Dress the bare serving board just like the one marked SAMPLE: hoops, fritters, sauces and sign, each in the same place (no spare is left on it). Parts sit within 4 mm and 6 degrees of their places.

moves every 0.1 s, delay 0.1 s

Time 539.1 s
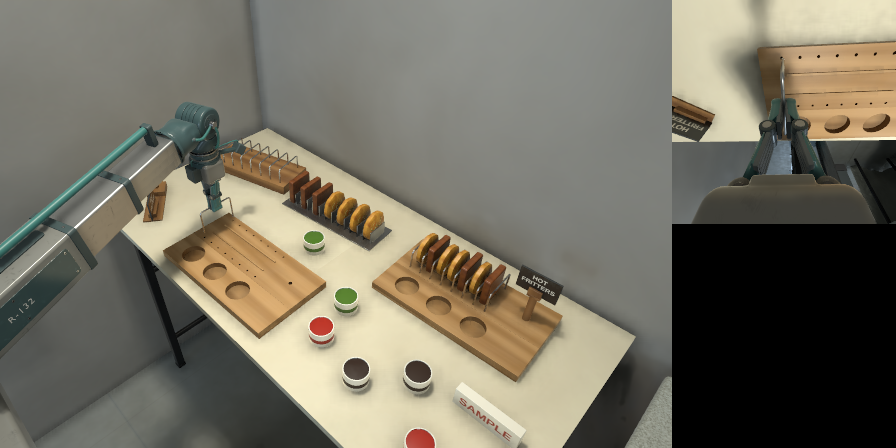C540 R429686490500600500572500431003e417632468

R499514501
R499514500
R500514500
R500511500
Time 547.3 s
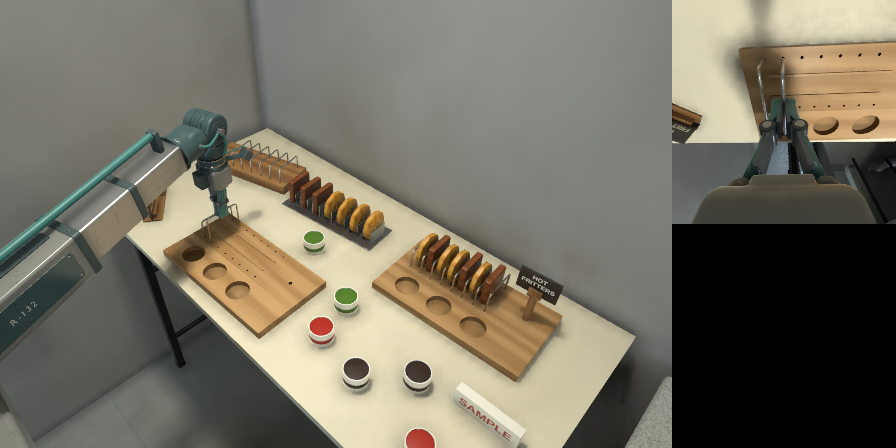C540 R434687486500600500572500431003e421634464

R500510499
R500511499
R500511500
R500512500
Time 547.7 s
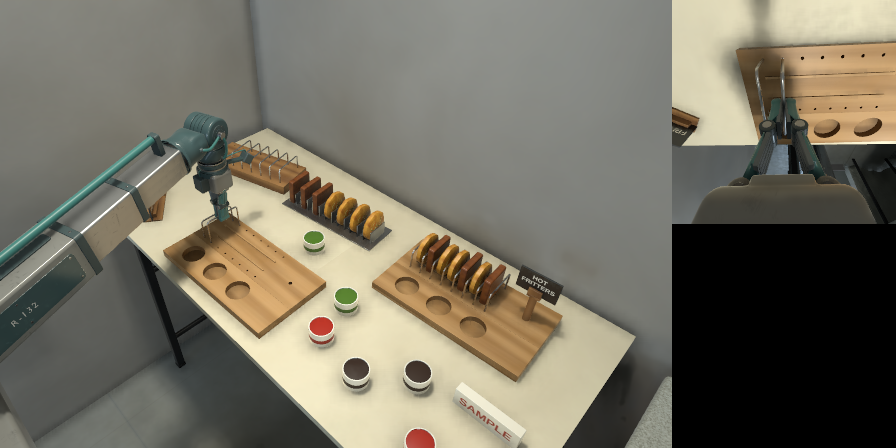C540 R434690486500600500572500431003e421636464

R500510500
hold
hold
hold
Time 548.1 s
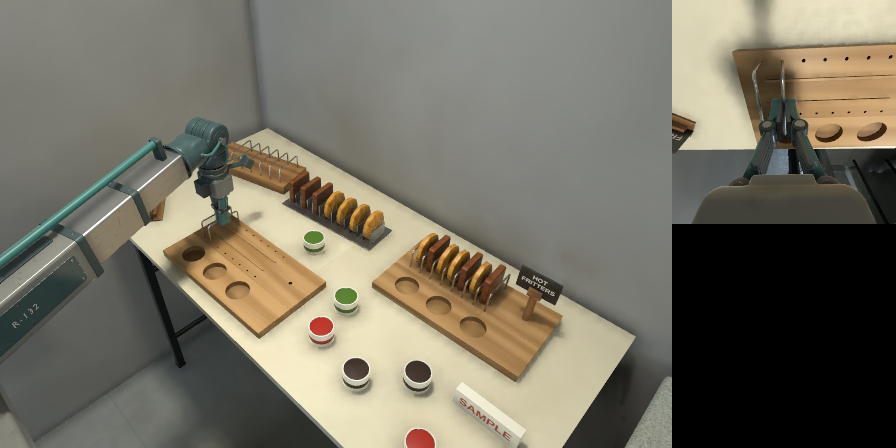C540 R434693486500600500572500431003e421638464

hold
R500501500500500500513
hold
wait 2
R499498500
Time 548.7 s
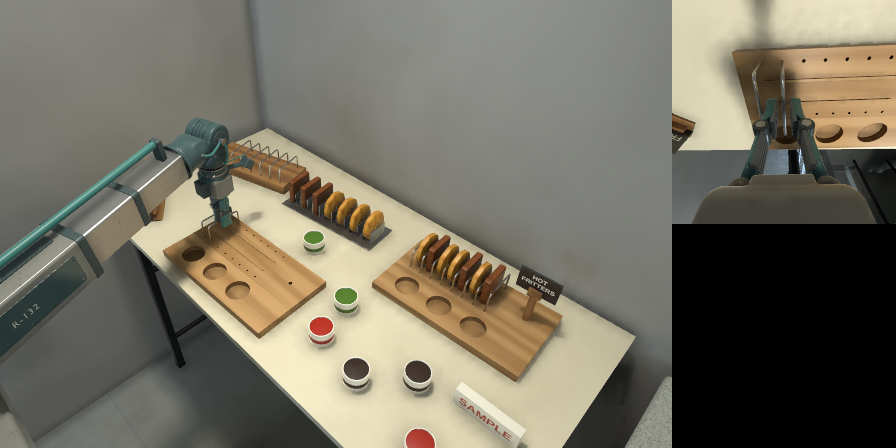C540 R434693486500600500572500431019e421639464

R500487500
R500473501
R500459507
R500453517500499500500
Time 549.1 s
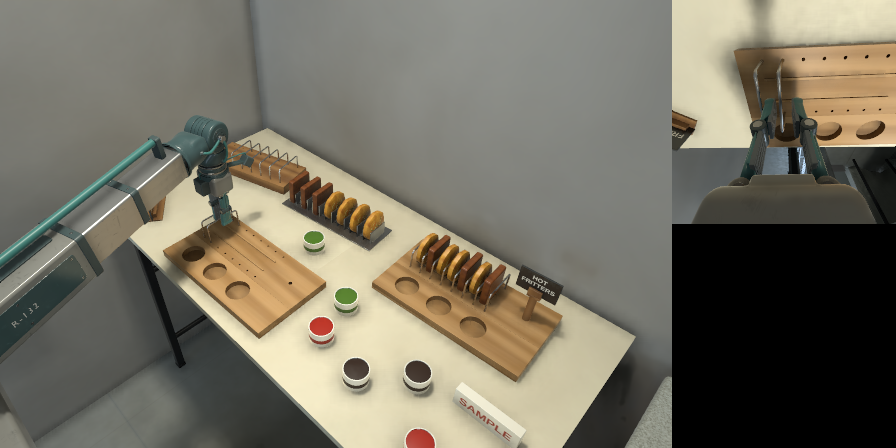C540 R433690486500600500572500431019e421636464

R499463534500498500500
R499477551500496500500
R499491564500495500500
R499498571500495500500
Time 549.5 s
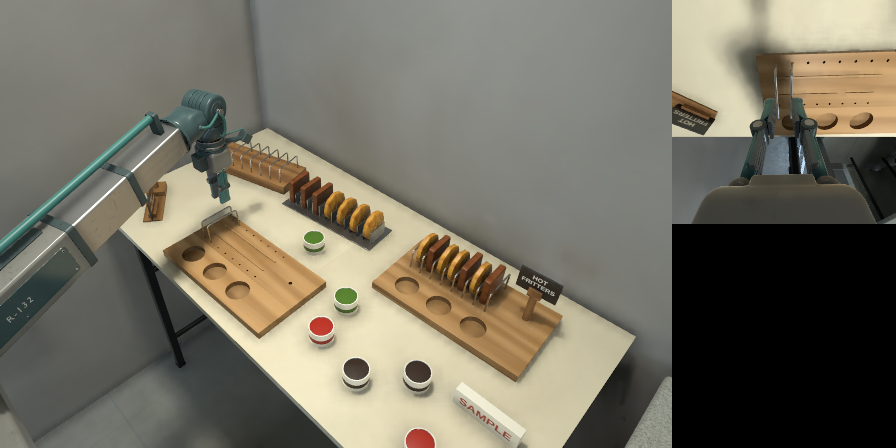C540 R433678493500600500574500432019e422626472

R499501573500495500500
R499503573500495500500
R499504573500494500500
R499504573501494500500
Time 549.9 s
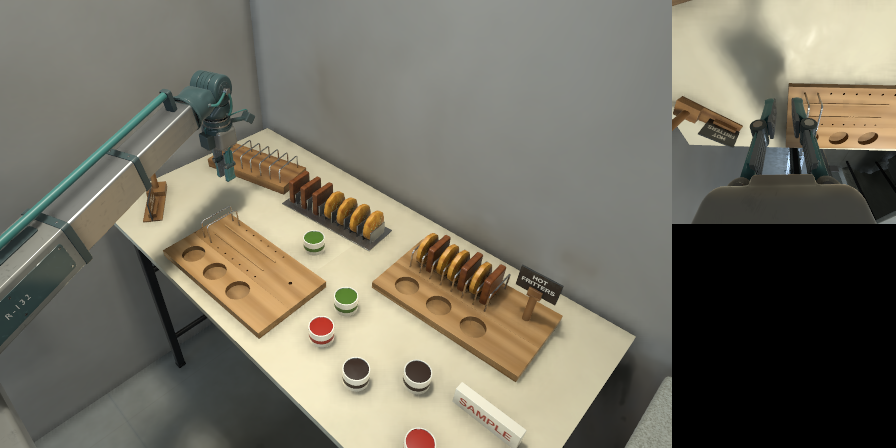C540 R433678515500600499577499436019e423625493

R499503573501494500500
R499503573501494500500
R499503573500495500500
R499504573500495500500
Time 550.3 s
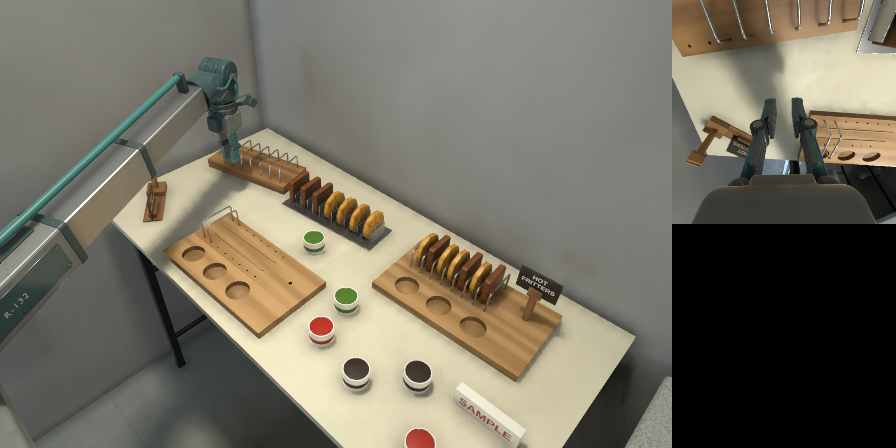C540 R433679537500600500581500441019e424626515

R499508572500495500500
R499512568501495500500
R499518556501496500500
R499521540501497500500
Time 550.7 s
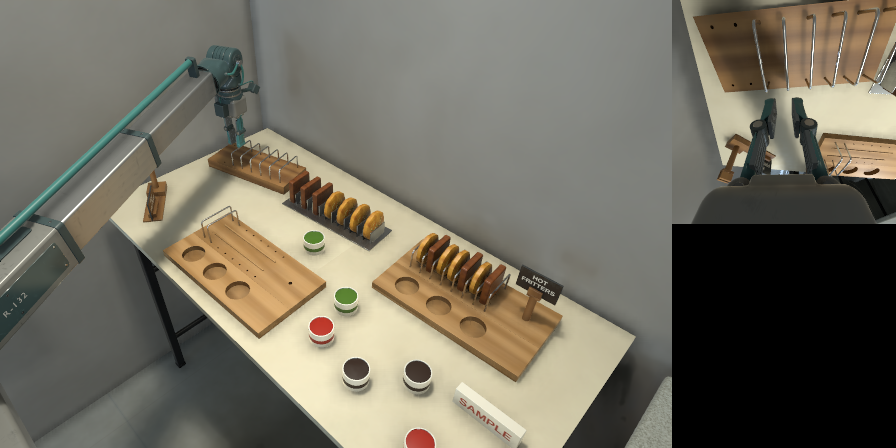C540 R433681559500600499584499446019e424627536

R499517523500498500500
hold
hold
hold
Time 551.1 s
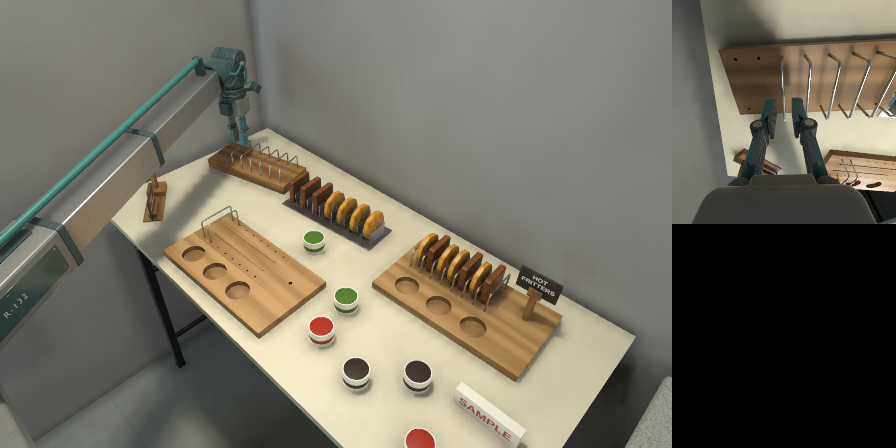C540 R433686569500600500585500448019e424632546

hold
R501506500
R501513500
R501517500
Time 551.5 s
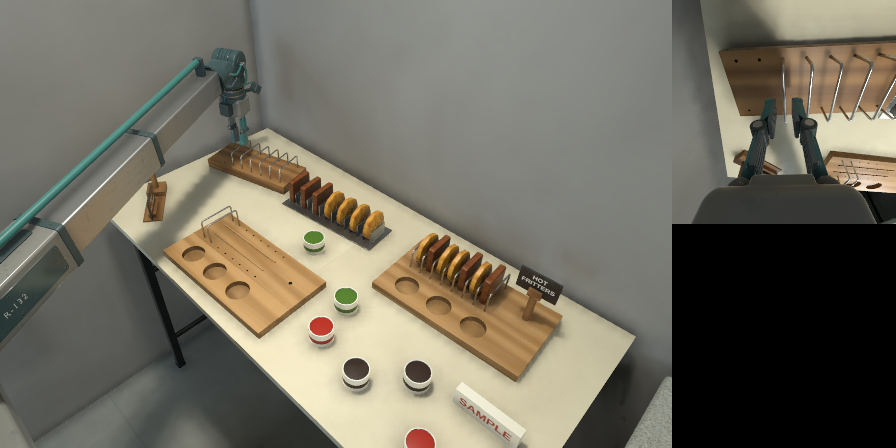C540 R433687570500600500586500448019e424632546

R500518500
R500513500
R500509500
hold
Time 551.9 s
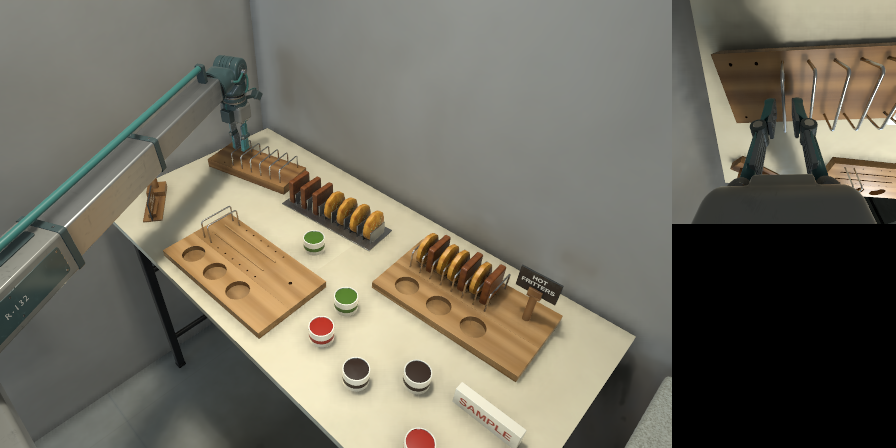C540 R433692570500600500586500448019e425637546

hold
R500501500500500500481
hold
hold
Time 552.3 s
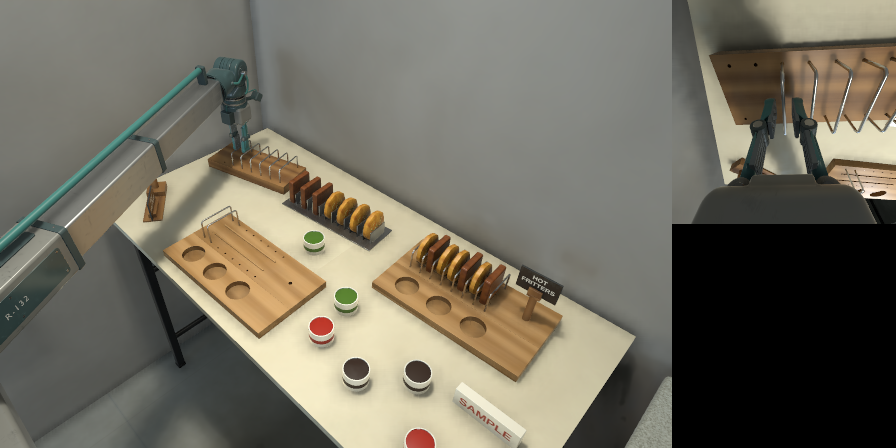C540 R433693570500600500586500448019e425638546

hold
hold
hold
R500498500
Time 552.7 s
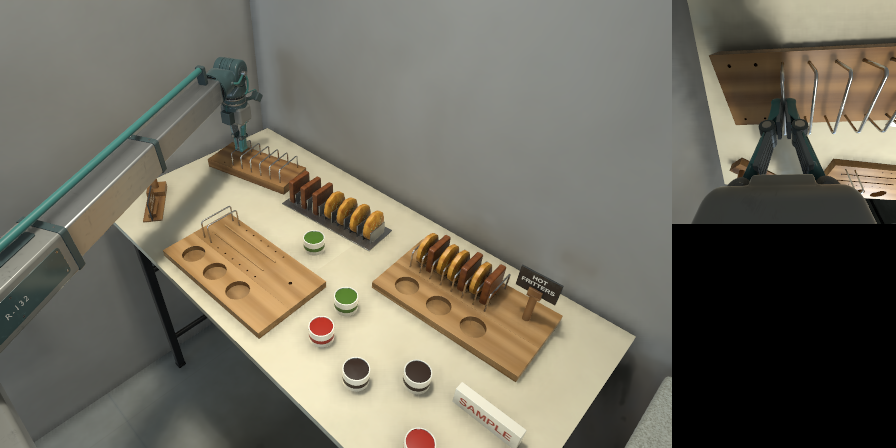C540 R433693570500600500586500448003e425638546

R500488500
R500475499
R500459498
R500448495
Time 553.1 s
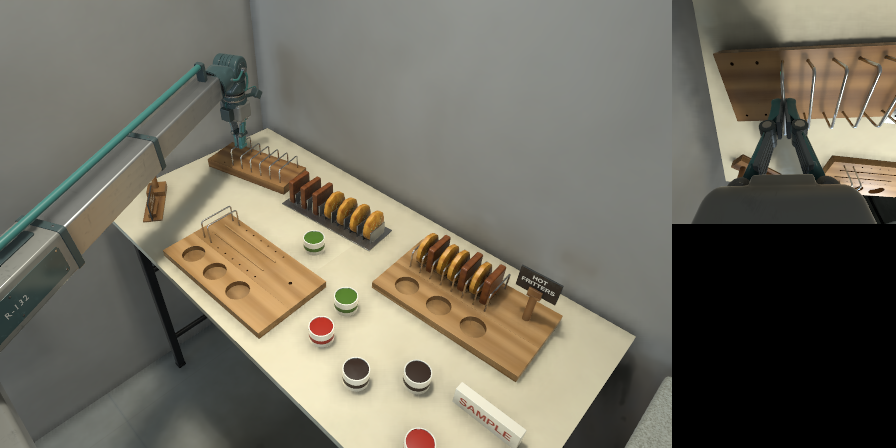C540 R433689570500600500586500448003e425636546

R501443486500501500500
R502445473500502500500
R503459455500503500500
R504476441500504500500
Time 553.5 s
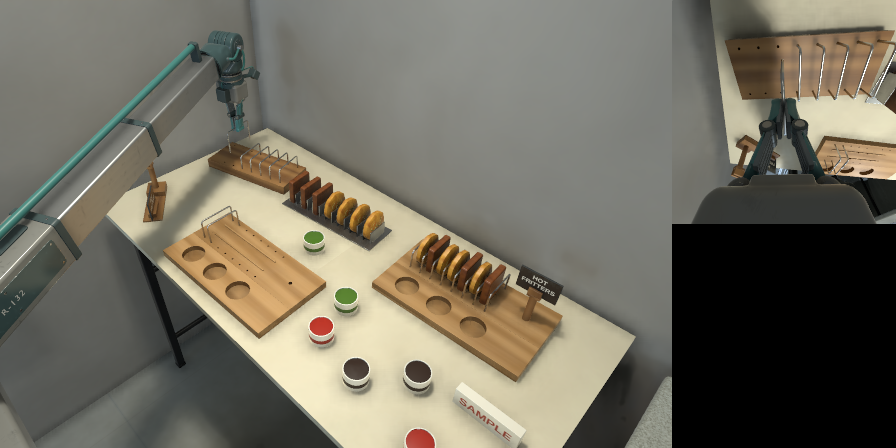C540 R433673565500600500585500447003e425621543

R505490432500505500500
R505497428500505500500
R505499426500505500500
R505499426500505500500
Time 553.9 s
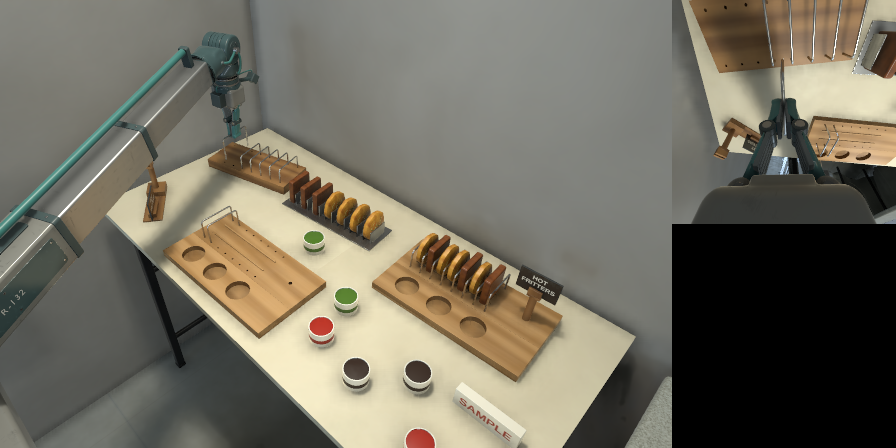C540 R435669545500600500582500443003e425616525

R505500426500505500500
R505500426499506500500
R505501426499506500500
R505500426499506500500
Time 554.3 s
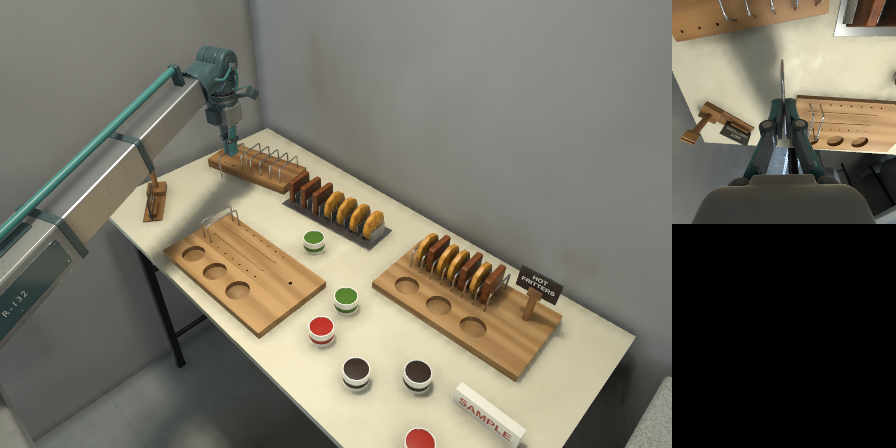C540 R436669522500600500579500439003e426616502

R505500426500505500500
R505501427500505500500
R505505428500505500500
R504513432499505500500
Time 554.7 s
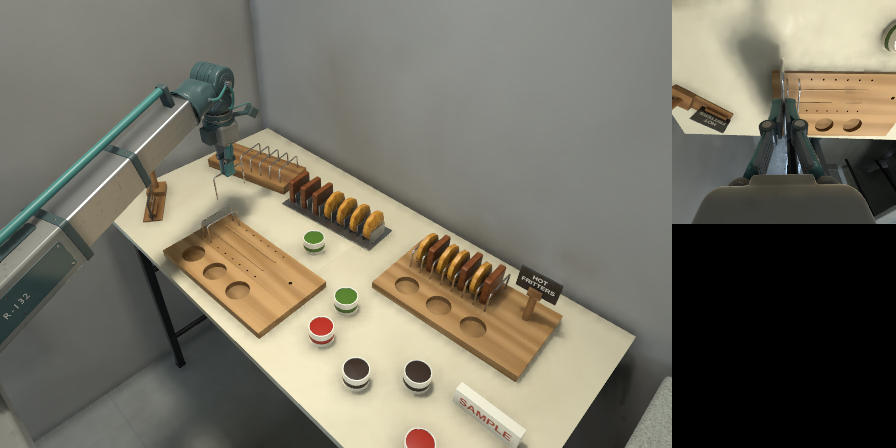C540 R438669500500600501575500434003e426617481

R504530444499504500500
R502545459
R502550476
R501545488500501500500
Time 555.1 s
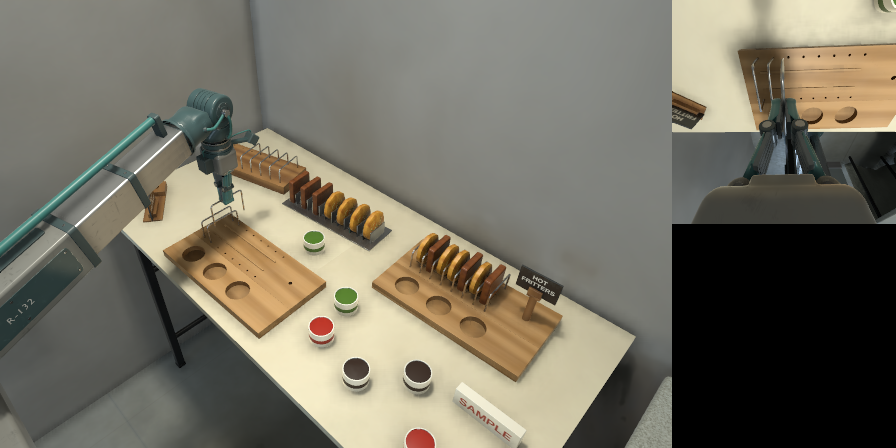C540 R438678483500600500573500431003e426623463

R500530495
hold
hold
R500502500
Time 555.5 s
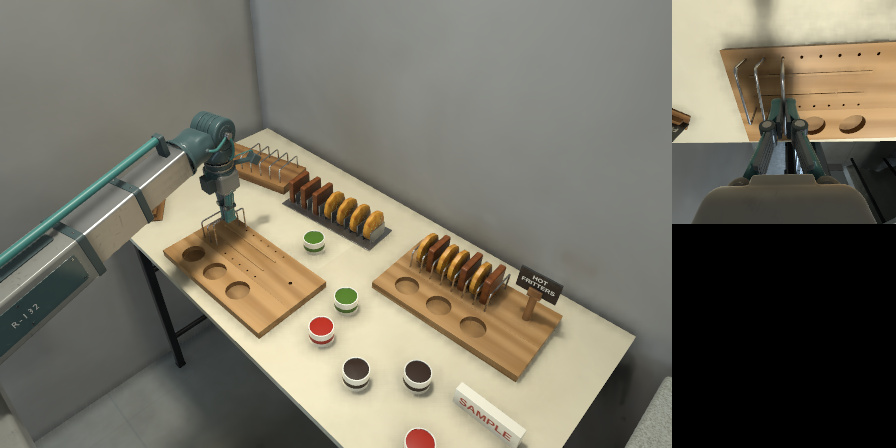C540 R439687481500600500572500431003e426633460

hold
hold
R500504500
R500508500
R500510500
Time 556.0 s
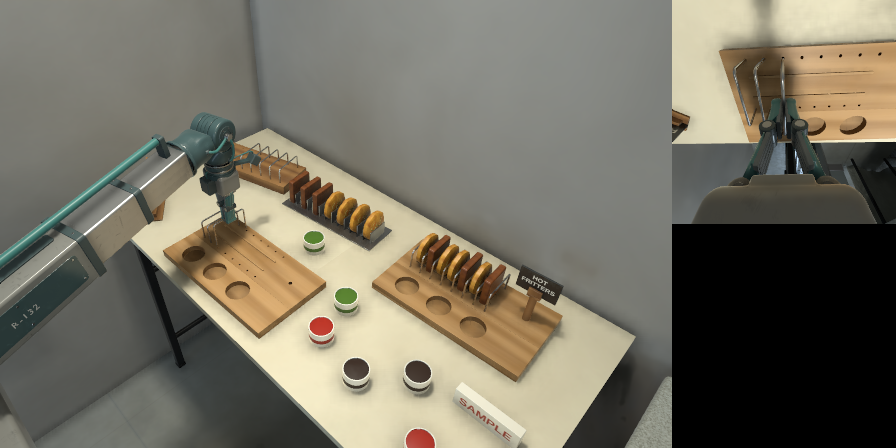C540 R439688481500600500572500431003e426634460

R500511500
R500511500
R500512500
R500510500
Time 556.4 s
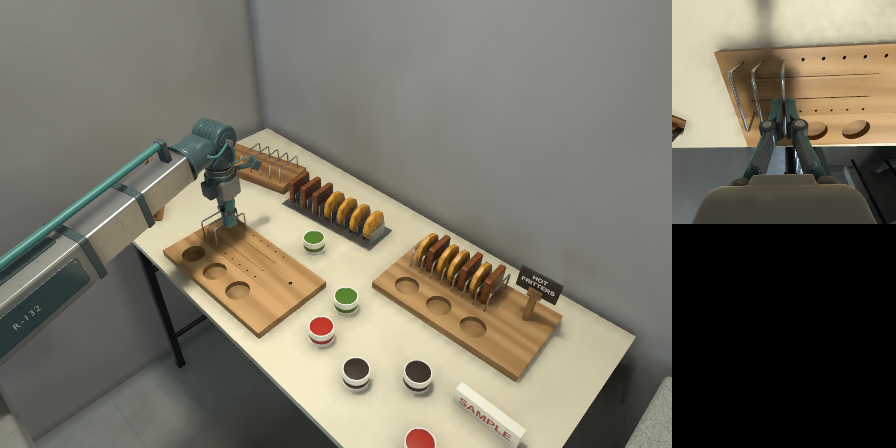C540 R439691481500600500572500431003e426636460

hold
hold
hold
R500501500500500500513
hold
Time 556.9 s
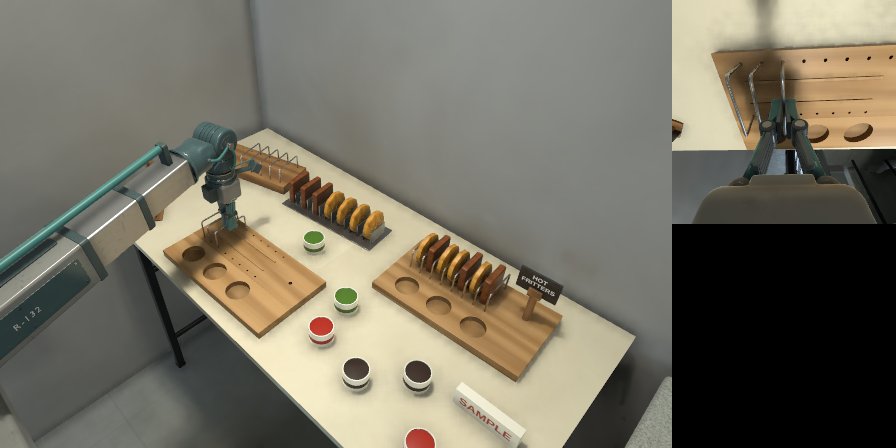C540 R439693481500600500572500431003e426638460

hold
hold
hold
hold
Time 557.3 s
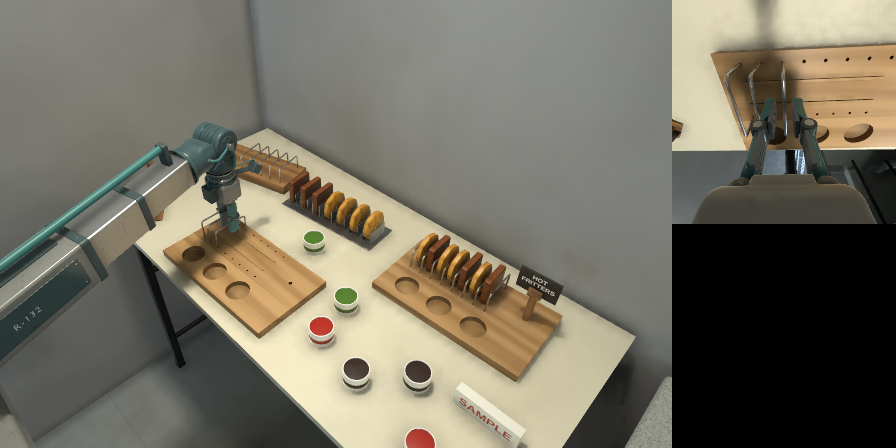C540 R439693481500600500572500431019e426639460

R500493500
R500480500
R500466504
R500455511500499500500
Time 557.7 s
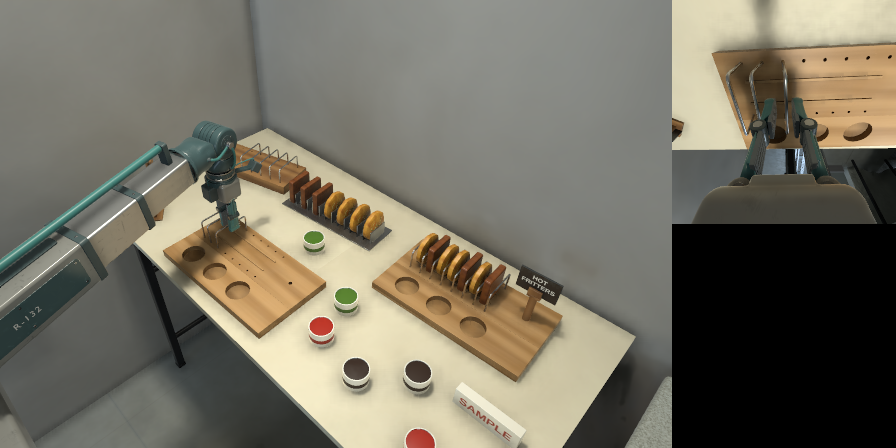C540 R439692481500600500572500431019e426637460

R500457525500498500500
R500470543500496500500
R501484558500495500500
R501495568500495500500
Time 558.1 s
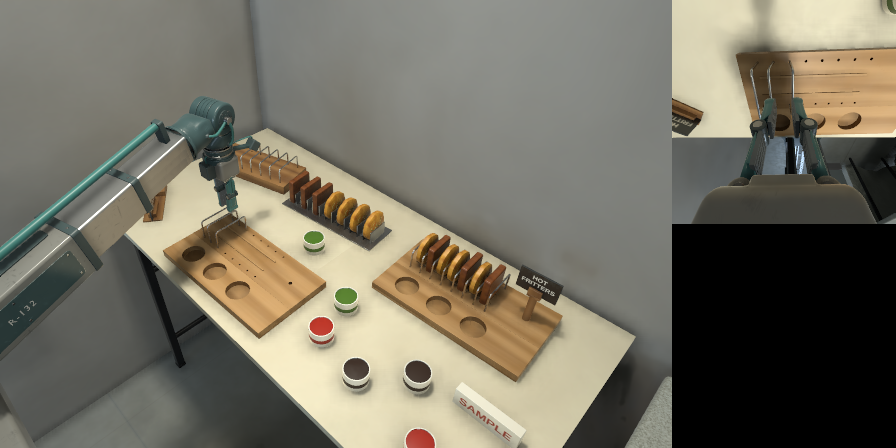C540 R439679487500600500573500432019e426626465

R501500572500495500500
R501502573500495500500
R501503573500495500500
R501503573500494500500
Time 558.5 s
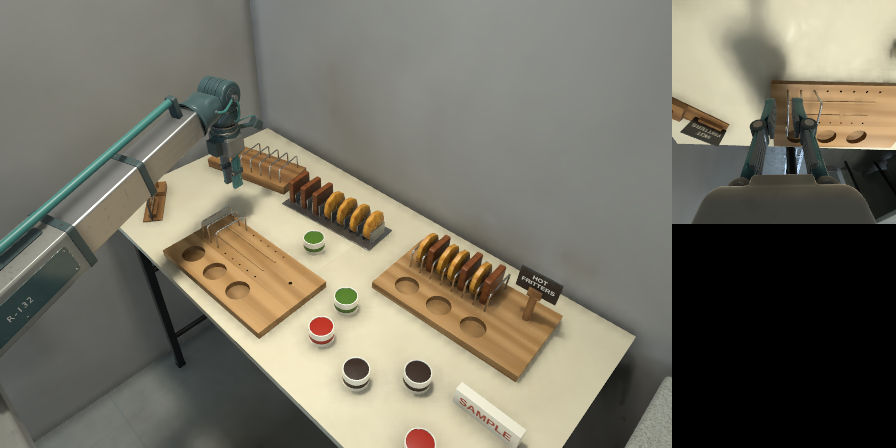C540 R439678508500600500577500436019e428625486

R501503573500494500500
R501503573501494500500
R500503573501495500500
R501504573501495500500
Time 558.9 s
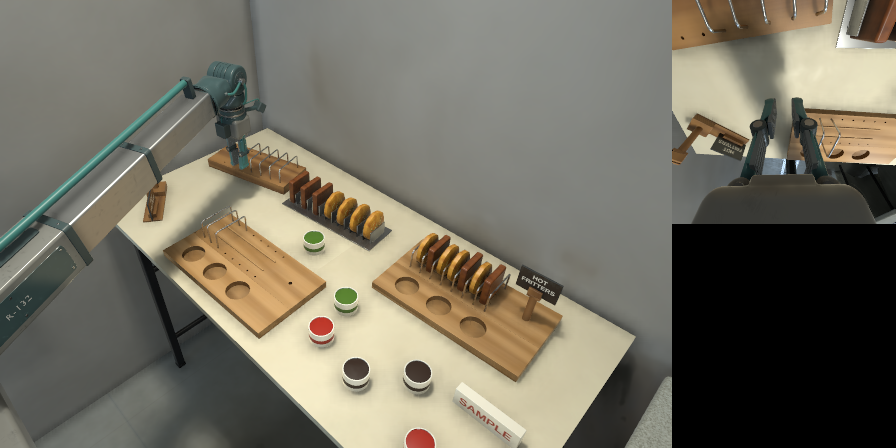C540 R440679530500600499581499441019e429625508

R500506573500495500500
R501510573500494500500
R501515564500495500500
R501520549
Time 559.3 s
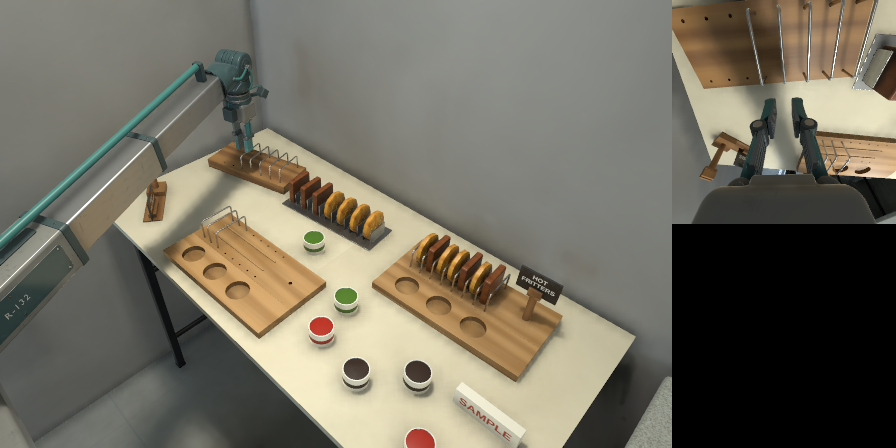C540 R440680552500600500584500445019e430627529

R500519531501498500500
R500514516
hold
R500503502
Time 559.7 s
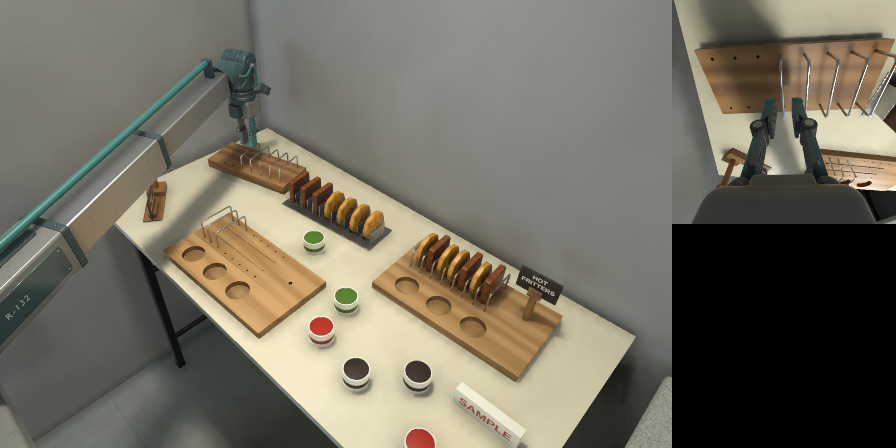C540 R440686565500600500585500448019e431631542

hold
hold
R500506500
R500513500
R500518500
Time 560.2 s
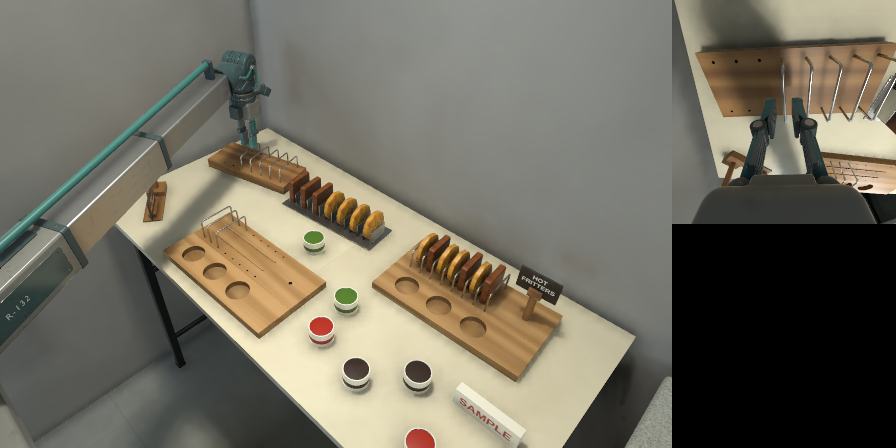C540 R440687565500600500586500448019e431632542

R500518500
R500513500
R500508500
R500505500
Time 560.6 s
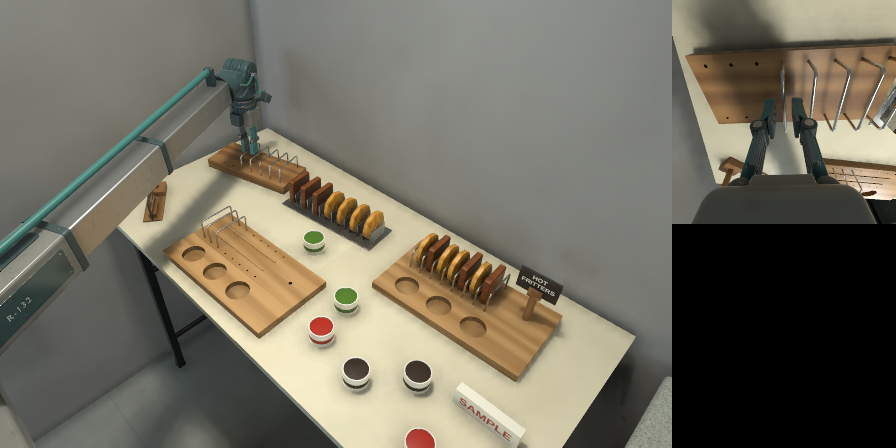C540 R440692565500600500586500448019e431637542

hold
R500501500500500500481
hold
hold
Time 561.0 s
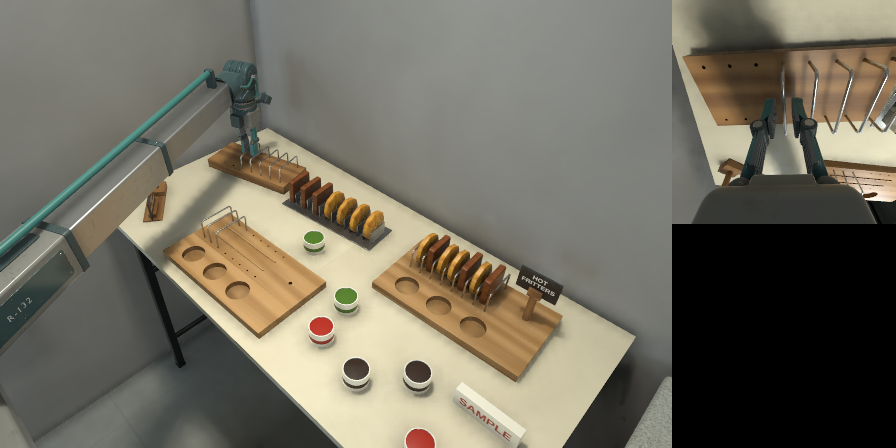C540 R440693565500600500586500448017e431638542

hold
hold
hold
R500498500
R500488500
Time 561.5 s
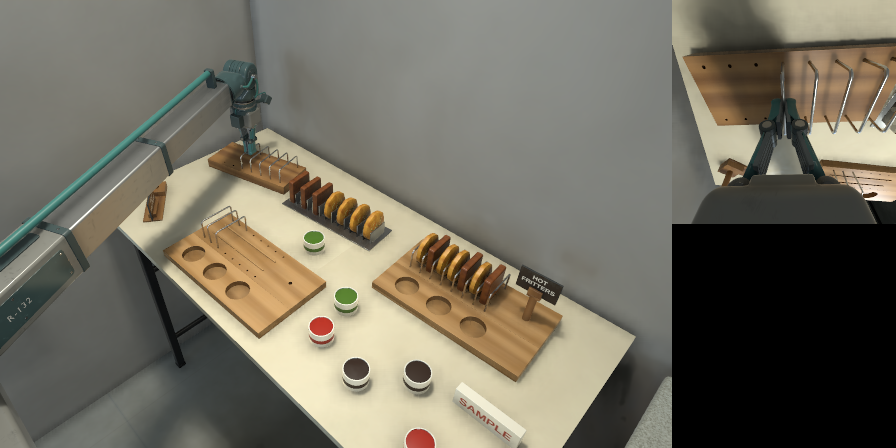C540 R440693565500600500586500448003e431638542

R500475499
R500459498
R500448495
R501443485500501500500
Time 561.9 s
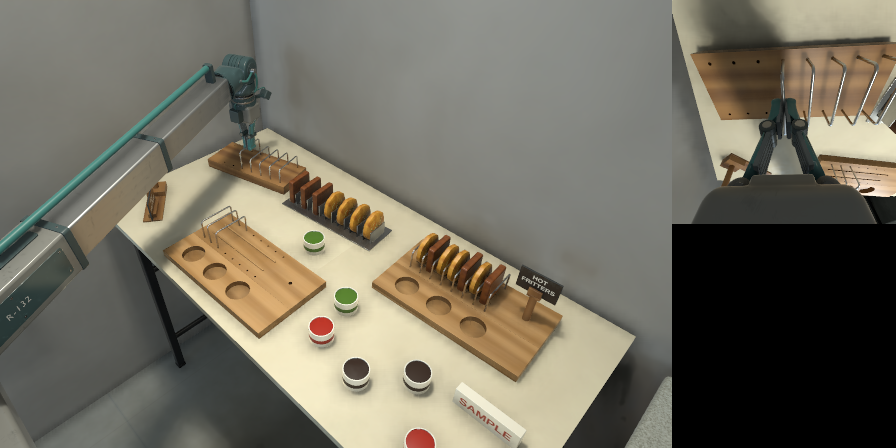C540 R440688565500600500586500448003e431633542

R501446472499502500500
R502460455499503500500
R502476441500504500500
R503490432500505500500
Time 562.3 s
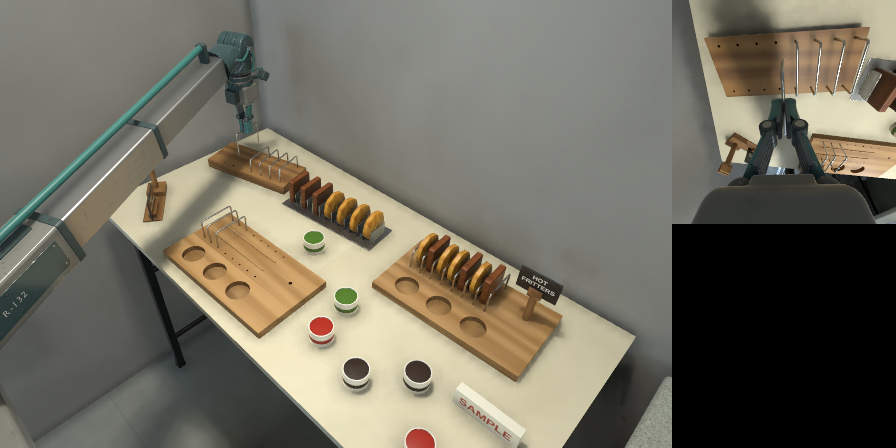C540 R441671559500600500585500447003e431618536

R503497428500505500500
R504499426500505500500
R503499426500505500500
R503500426499505500500
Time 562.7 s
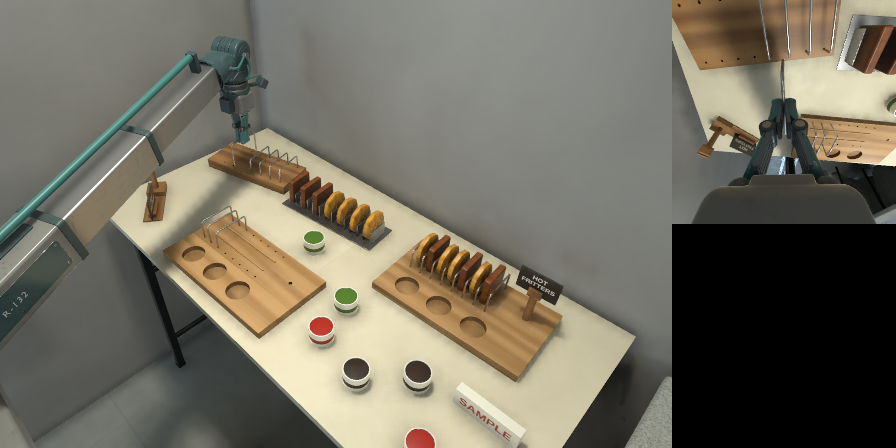C540 R441669538500600500582500443003e431616515

R503500426499505500500
R503500426499505500500
R503500426500506500500
R504500425500506500500
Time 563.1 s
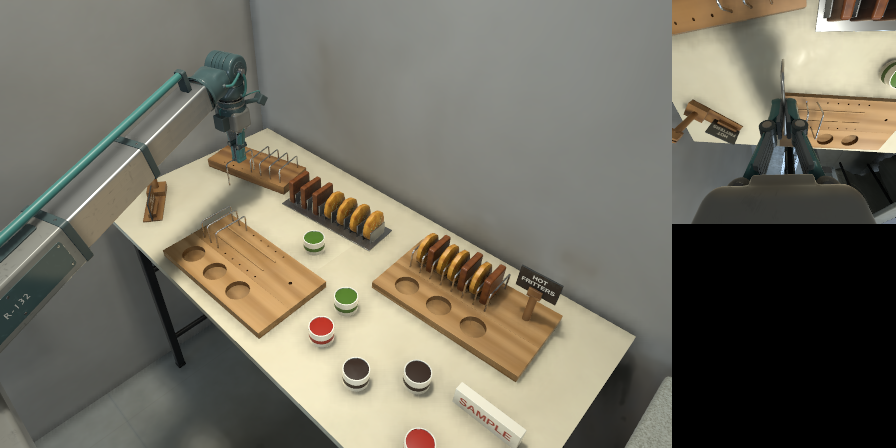C540 R442669515500600500579500438003e431617493

R503501426500506500500
R503505427499505500500
R503512431499505500500
R503530444
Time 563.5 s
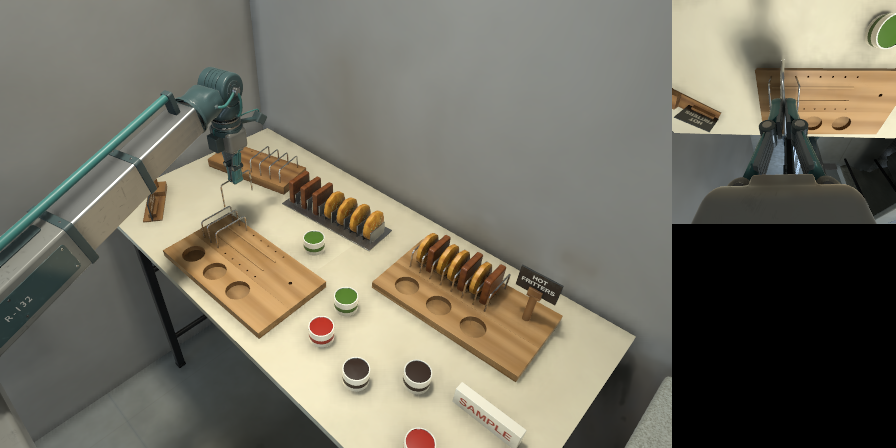C540 R443669492500600501575500434003e430617471

R502545459500503500500
R501551476
R500545488500501500500
R500530495
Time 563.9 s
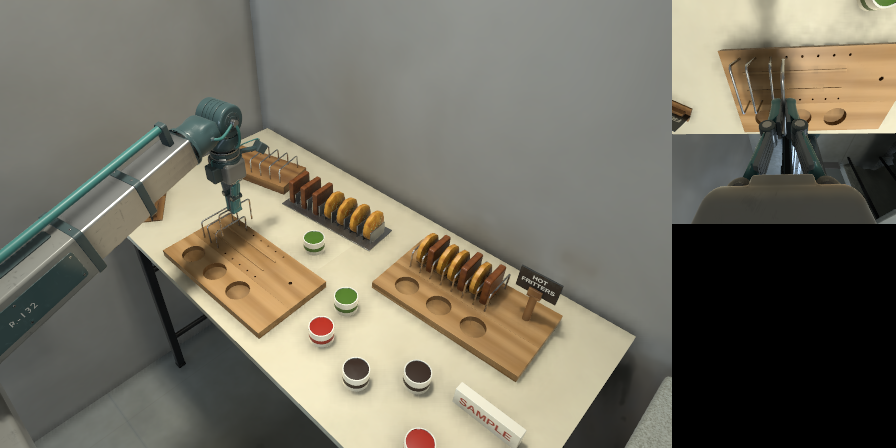C540 R444680477500600500572500431003e430627457

hold
hold
R500502500
hold
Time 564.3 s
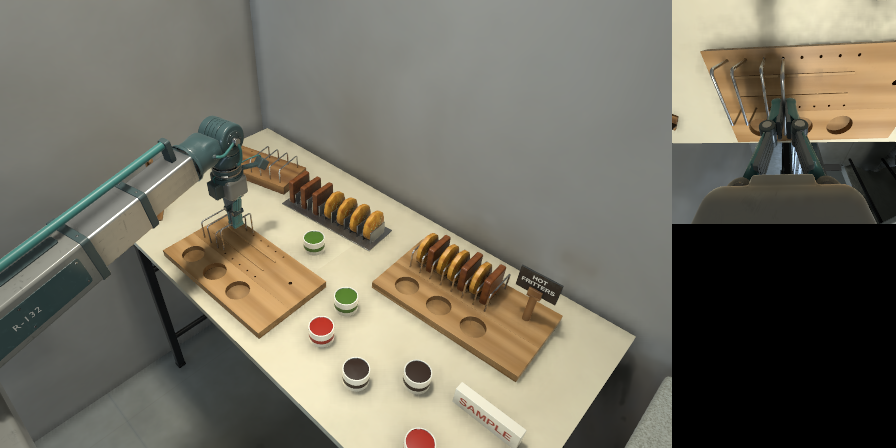C540 R444687476500600500572500431003e430633456

hold
R500504500
R500508500
R500510499
R500511499
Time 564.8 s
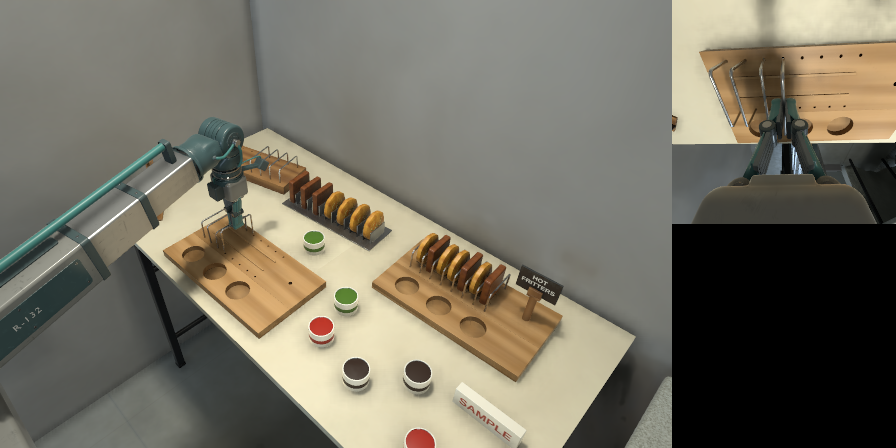C540 R444688476500600500572500431003e430634456

R500511500
R500512500
R500510500
hold
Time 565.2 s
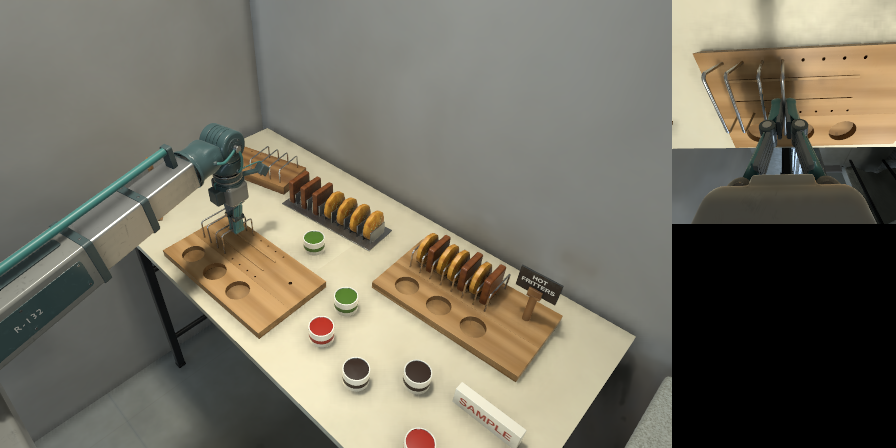C540 R444692476500600500572500431003e430637455

hold
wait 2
R500501500500500500513
hold
hold
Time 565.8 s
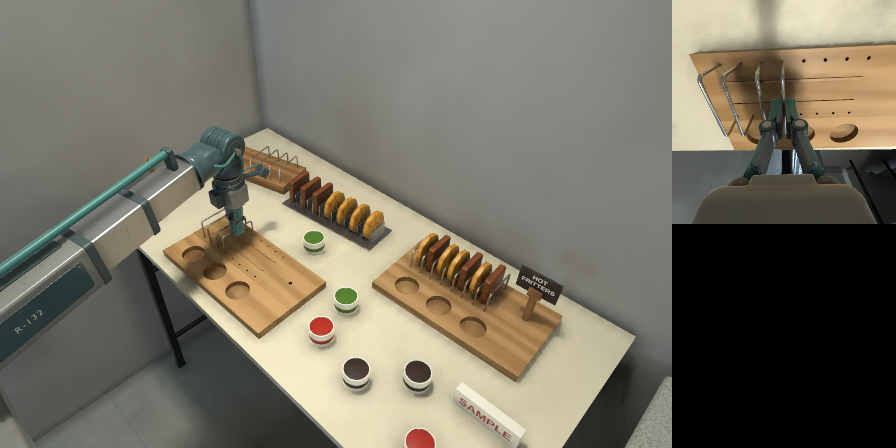C540 R444693476500600500572500431003e430638455

hold
hold
hold
R500498500
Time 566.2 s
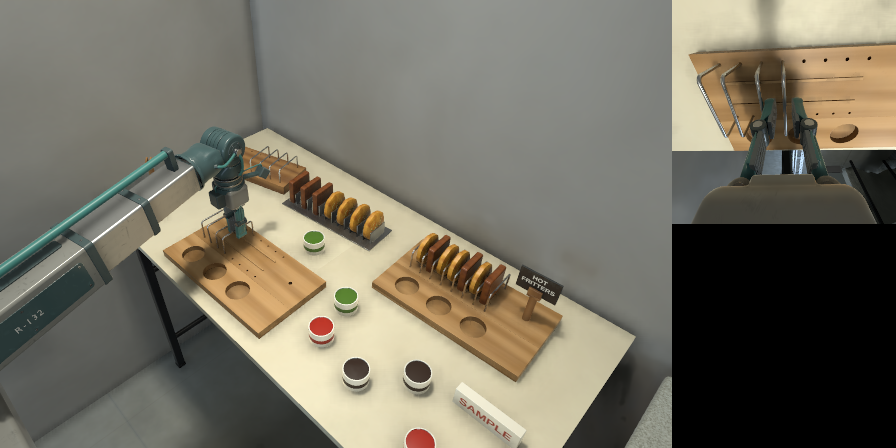C540 R444693476500600500572500431019e430639455

R500487500
R500474502
R500462509500499500500
R501457520
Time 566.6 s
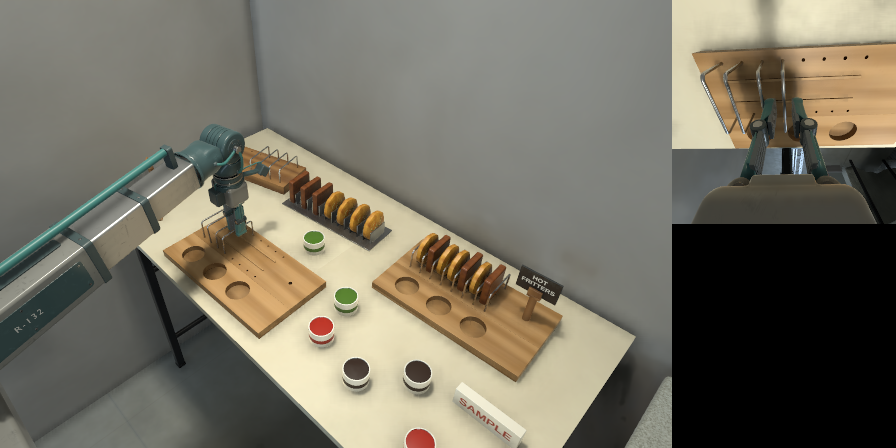C540 R444690476500600500572500431019e430636455

R501464538500497500500
R502476554500496500500
R502488565500495500500
R503496571500495500500
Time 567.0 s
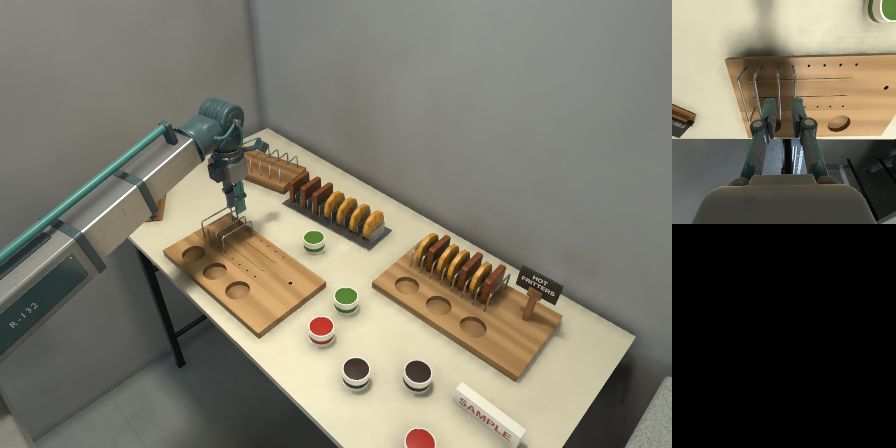C540 R444679485500600500574500432019e431626464

R503500572500495500500
R503502573500494500500
R503503573500494500500
R502503573500494500500
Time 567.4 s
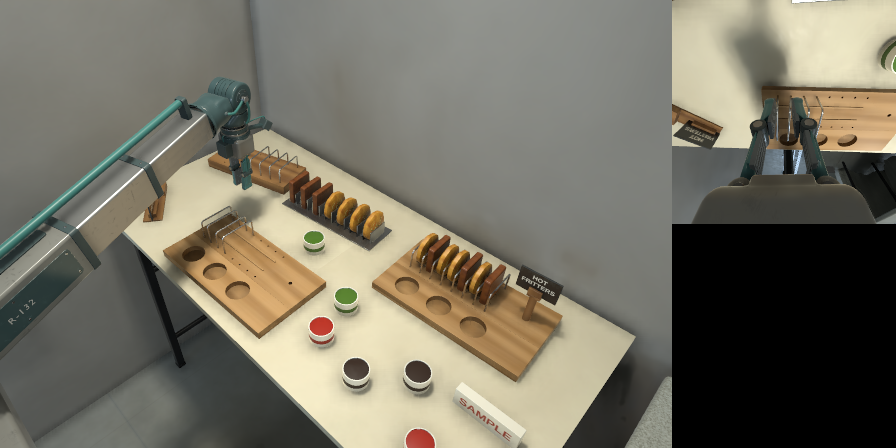C540 R445678506500600500577500437019e433625485

R503503573500495500500
R502503573500495500500
R503504573501495500500
R503505572501494500500
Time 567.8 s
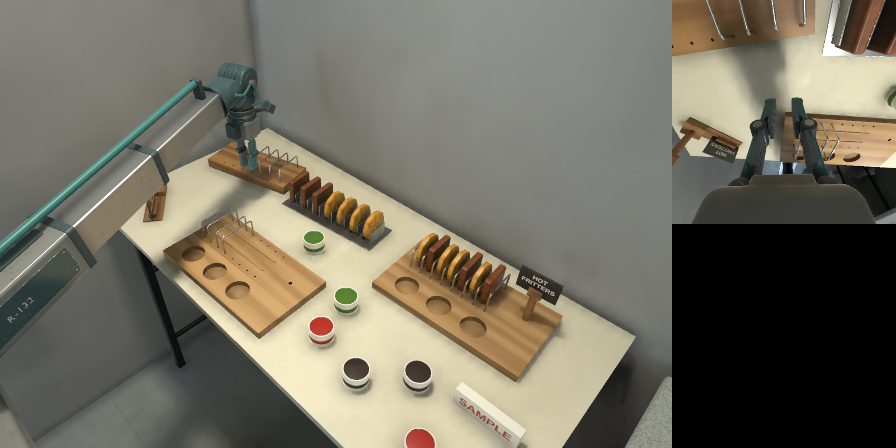C540 R446679529500600499581499441019e435626507

R503508571501494500500
R502512568500495500500
R502518556500496500500
R501521541
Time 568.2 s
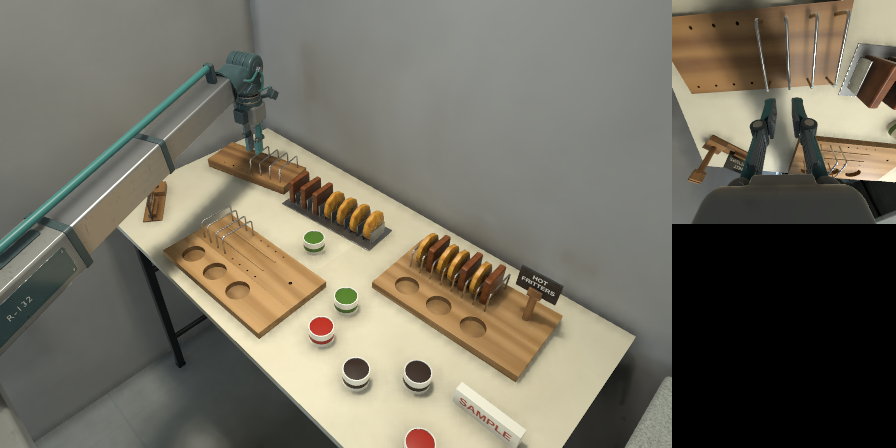C540 R447681550500600500584500446019e437627528

R500516523
R500510511
hold
hold
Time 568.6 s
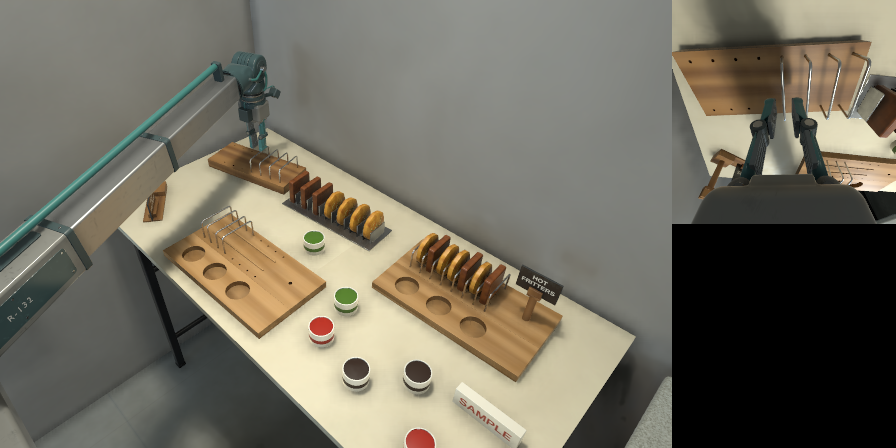C540 R447686561500600500585500448019e437632538

hold
hold
R500506499
R500513499
R500517499
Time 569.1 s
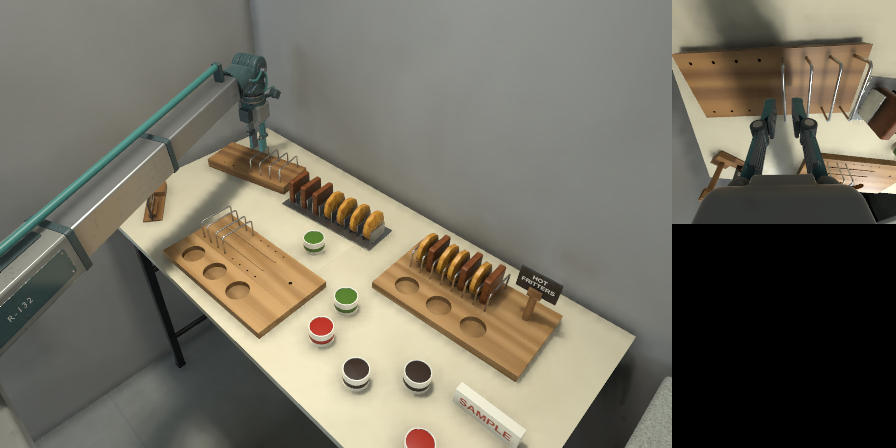C540 R447687561500600500585500448019e437632538

R500518500
R500513500
R500509500
hold
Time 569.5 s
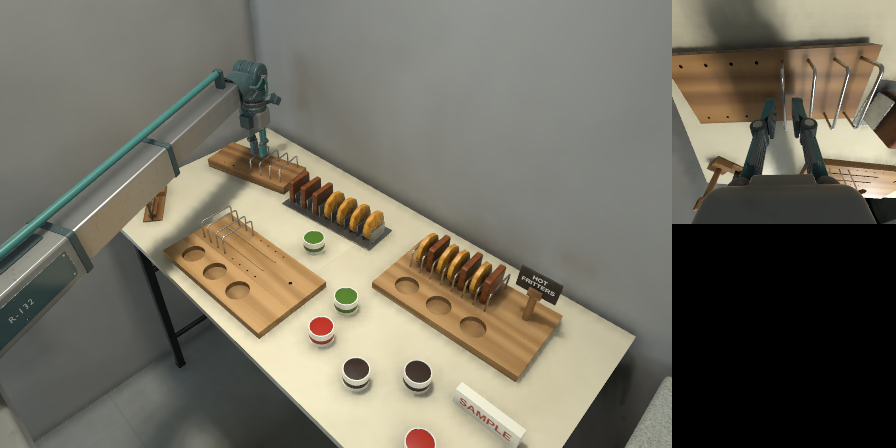C540 R447692561500600500585500448019e437637538

hold
R500501500500500500481
hold
hold
